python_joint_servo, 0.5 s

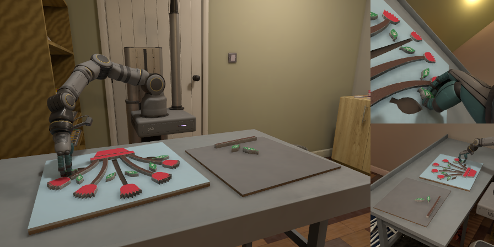R joints 82 67 56 77 -37 31 -31, 492 -356 30, 0 0 -100, 100 -4 0, 15, tips 13 25 104, 18 52 105, 4 52 105. Torso joints 523. Base. Camera 1211 -233 329, -92 32 -24, 33 94 -2
arm.servo_j([1.430, 1.162, 0.973, 1.349, -0.643, 0.549, -0.535])
arm.gripper.move(0.015)
arm.move_thumb(0.013, 0.025, 0.104)
arm.move_index(0.018, 0.052, 0.105)
arm.move_middle(0.004, 0.052, 0.105)
torso.move(0.523)
base.move(0.000, 0.000, 0.000)

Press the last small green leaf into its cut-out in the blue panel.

arm.servo_j([1.427, 1.163, 0.971, 1.348, -0.644, 0.547, -0.533])
arm.gripper.move(0.017)
arm.move_thumb(0.013, 0.024, 0.104)
arm.move_index(0.018, 0.054, 0.105)
arm.move_middle(0.004, 0.054, 0.105)
